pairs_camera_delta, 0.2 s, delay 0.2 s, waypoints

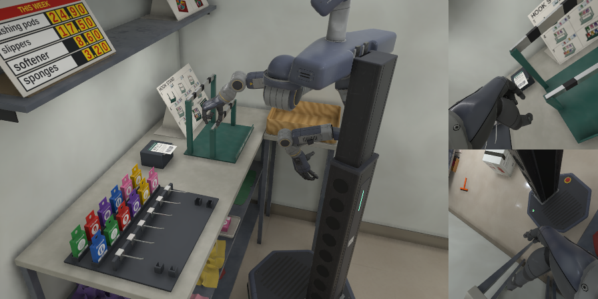R 428 75 1777, 68 8 73, 7 98 -17, 96, tips 15 -12 123, 21 106 124, 4 106 125, -13 107 122, -28 104 102. L -53 -119 1620, -3 85 52, 96 17 -23, 22, tips 15 -21 125, 15 -72 125, 7 -44 74, -10 -40 66, -22 -39 59. Base. Camera 944, 1 -86 -51

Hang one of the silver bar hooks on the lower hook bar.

R: position x=-1 y=+0 z=+0 rotation rx=+0.1 ry=+0.1 rz=+0.1 | L: position x=-48 y=+60 z=-69 rotation rx=+0.2 ry=-0.4 rz=+0.8 grip=-11 thumb thumb_x=+1 thumb_y=-5 thumb_z=-1 index index_x=+0 index_y=+6 index_z=-1 ring ring_x=+0 ring_y=+1 ring_z=-1 little little_x=+0 little_y=+0 little_z=+0 | base forward=+0 left=+0 turn_left=+0.0
